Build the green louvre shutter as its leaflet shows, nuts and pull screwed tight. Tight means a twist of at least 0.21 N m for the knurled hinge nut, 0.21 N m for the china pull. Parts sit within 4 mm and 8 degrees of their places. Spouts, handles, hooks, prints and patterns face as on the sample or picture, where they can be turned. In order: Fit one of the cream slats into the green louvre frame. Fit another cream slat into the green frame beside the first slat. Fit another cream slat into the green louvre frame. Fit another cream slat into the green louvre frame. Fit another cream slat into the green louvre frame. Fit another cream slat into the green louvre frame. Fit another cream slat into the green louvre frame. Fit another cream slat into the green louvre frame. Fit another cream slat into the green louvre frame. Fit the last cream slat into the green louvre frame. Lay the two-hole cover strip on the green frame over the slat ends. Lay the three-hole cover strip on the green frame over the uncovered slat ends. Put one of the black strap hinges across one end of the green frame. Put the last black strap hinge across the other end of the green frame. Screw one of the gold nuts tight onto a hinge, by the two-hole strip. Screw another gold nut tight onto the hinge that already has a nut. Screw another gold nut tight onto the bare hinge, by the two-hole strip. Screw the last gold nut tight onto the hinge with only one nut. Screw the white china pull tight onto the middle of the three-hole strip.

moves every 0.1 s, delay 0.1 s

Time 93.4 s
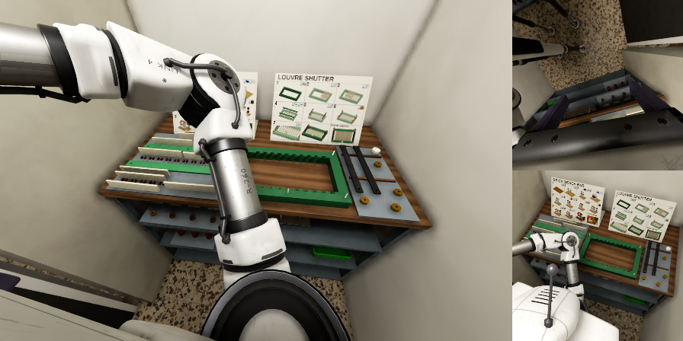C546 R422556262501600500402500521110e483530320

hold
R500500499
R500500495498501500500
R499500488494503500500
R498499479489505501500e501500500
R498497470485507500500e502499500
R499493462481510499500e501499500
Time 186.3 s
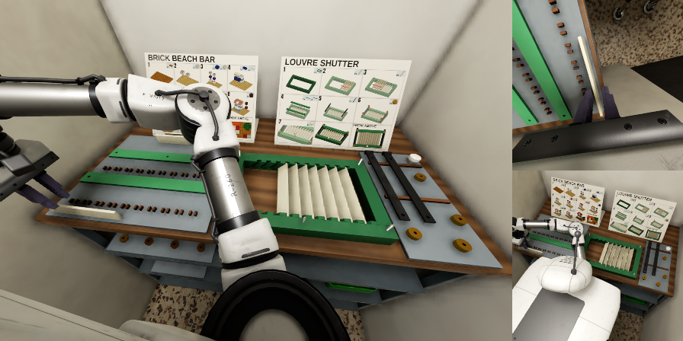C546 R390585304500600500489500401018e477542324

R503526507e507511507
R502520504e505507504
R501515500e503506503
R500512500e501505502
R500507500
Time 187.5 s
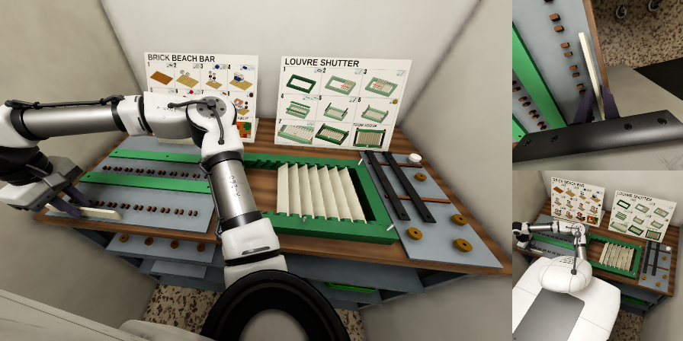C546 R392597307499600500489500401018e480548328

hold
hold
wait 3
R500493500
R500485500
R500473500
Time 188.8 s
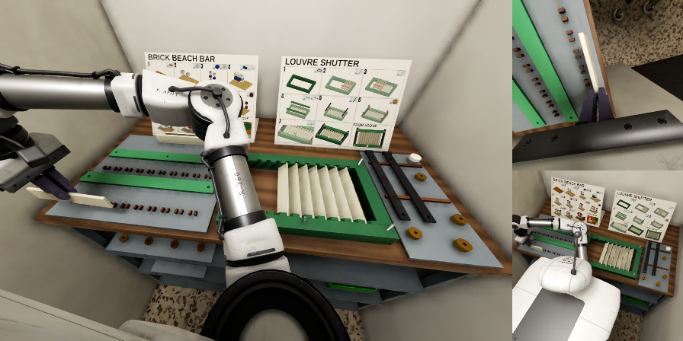C546 R398580308499600498484498401006e489540327

R564494507490520502500e571505509
R566498506488523503500e576510505
R565500506488525504500e580515499
R565500507488525505500e582519492
R565500508488525506500e582522484
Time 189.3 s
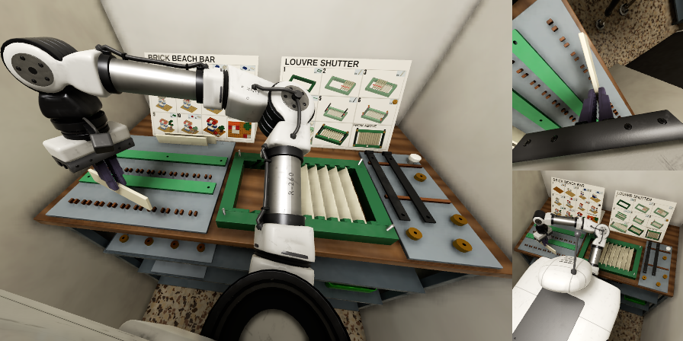C546 R427578311491598484454482413006e519544329

R565499508489524507500e582526476
R564499509490524508500e580528467
R563499509491525508500e576530459
R563499509492525509500e571534452
R563500510493524510500e564537446
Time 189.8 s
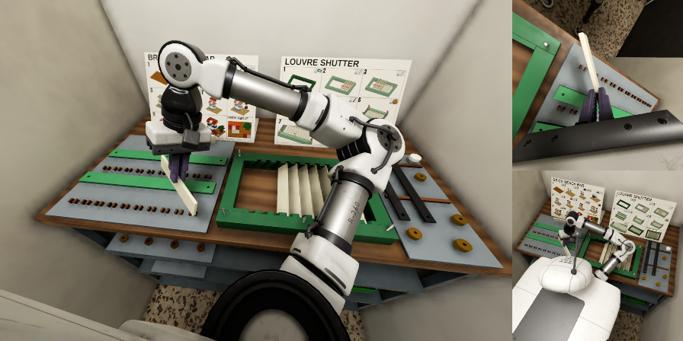C546 R462577316467591475425459448006e567560310

R564499511494524511500e557539440
R564499511494525511500e548537436
R563499511495525511500e540538434
R563500512497524511500
R563504513498523511500
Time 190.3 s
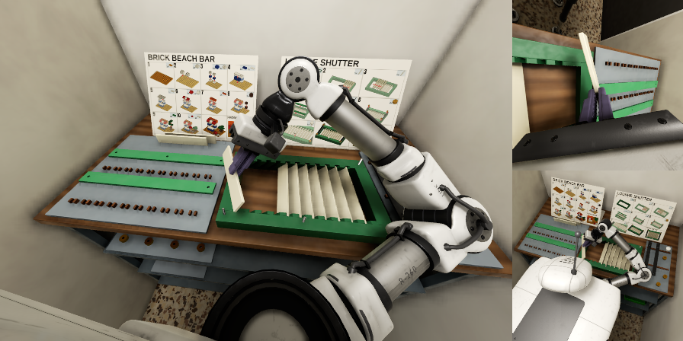C546 R490576321444581485420442484006e588575285

R561509512499521510500e514538443
R551518510499515507500e507534455
R539525507500509504500e502530466
R523525504500504502500
R511518502
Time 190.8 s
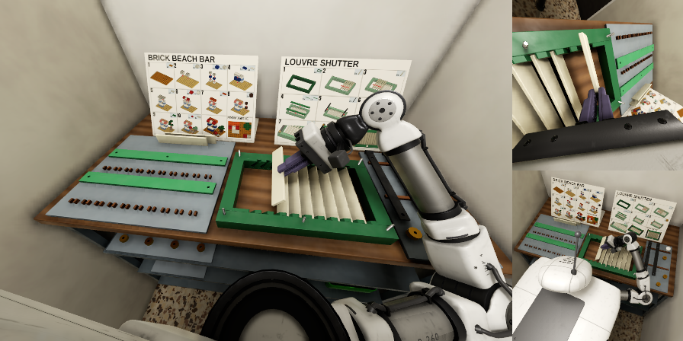C546 R518583327430571503429430508006e594594260

R503510501
hold
hold
hold
hold
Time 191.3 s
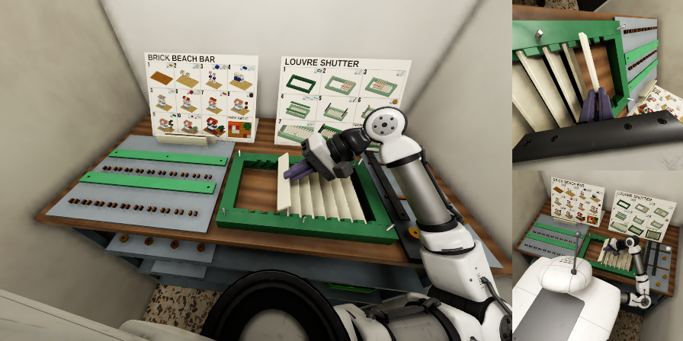C546 R521588327429571504430429509006e593599257

R500504500
R500508500
R500510501
R500509502
R499507502
R498507502501499499500
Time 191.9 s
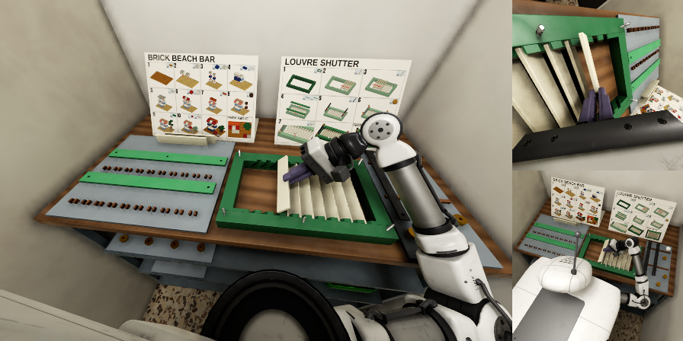C546 R521592328429571504430429509006e593602257

R496507501
R494508500501500499500
R491510500501501500500
R489511501501501500500
R489511501
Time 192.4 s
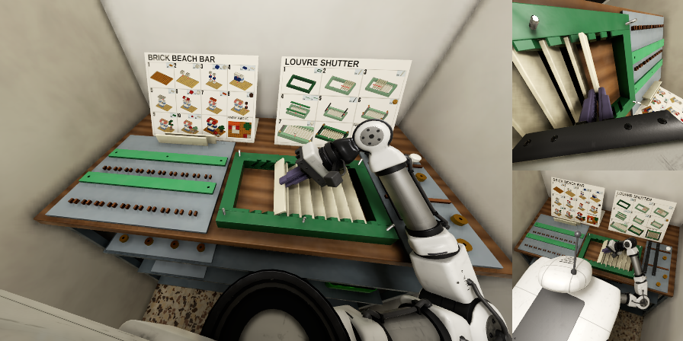C546 R518595328430571505429430507006e592604257

R490509501500501500500
R494506500
hold
R499501500
hold
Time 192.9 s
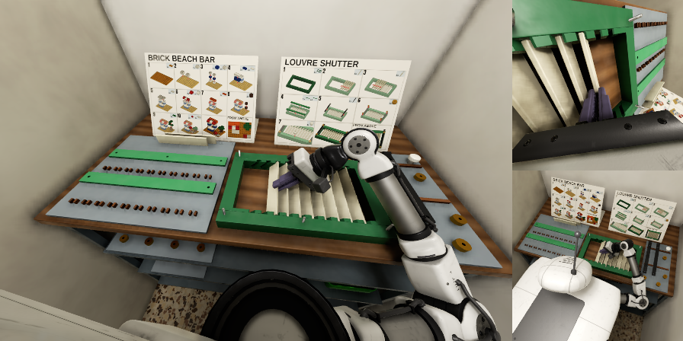C546 R514599329430571506429430508006e591607257

hold
R499501500500500500510
R499501500500500500505
hold
hold
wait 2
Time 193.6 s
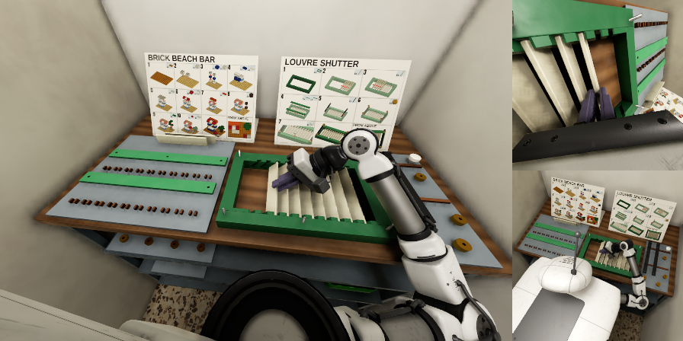C546 R514599328430571507429430508014e591607257

hold
hold
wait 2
R503496500
R506490500e503491499
R503480503500498500500e505482506
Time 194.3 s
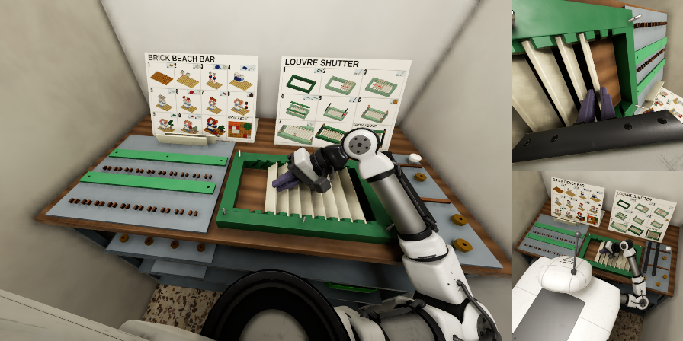C546 R515598328430571506429430508011e591606257

R495471505500496498500
R480466511500489495500
R467465517500482491507
R456474524501475488500
R450485527502471486500
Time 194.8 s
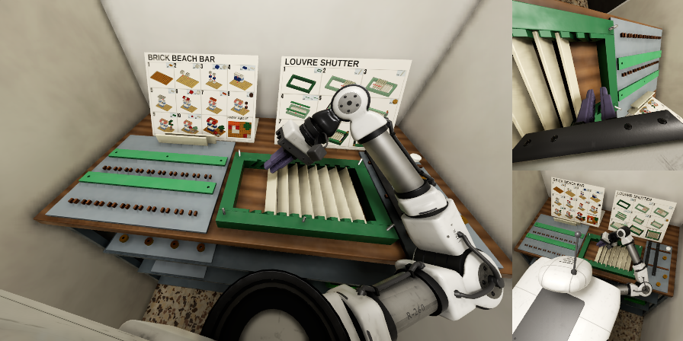C546 R506583333437577494423436494011e592590273

R448495529504470486500e456456578
R447499530506469486500e449456569
R447501531508469486500e445454558
R447502532509469487500e439449549
R448503533511470488500e437456540
